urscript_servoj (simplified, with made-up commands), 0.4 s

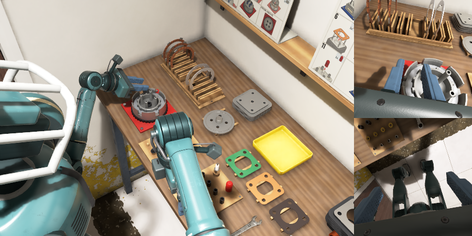R joints 112 25 -81 109 -65 100 -93, 349 -49 288, 0 0 -100, 0 -100 0, 110. L joints 5 6 53 122 36 -80 146, 408 508 93, 85 17 -50, 18 -98 -4, 30. Torso joints 401. Base. Camera 214 -482 1047, 21 63 -75, 95 -32 0
right: servoj([1.9511, 0.4348, -1.4197, 1.8955, -1.1382, 1.7433, -1.6164])
right: rq_move(0)
left: servoj([0.0843, 0.0975, 0.9281, 2.1338, 0.6201, -1.3939, 2.5475])
left: rq_move(185)
set_torso([0.401])
set_base([0.000, 0.000, 0.0000])

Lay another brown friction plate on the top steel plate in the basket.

left: servoj([0.1469, 0.3005, 0.7114, 2.0587, 0.4230, -1.4127, 2.4693])
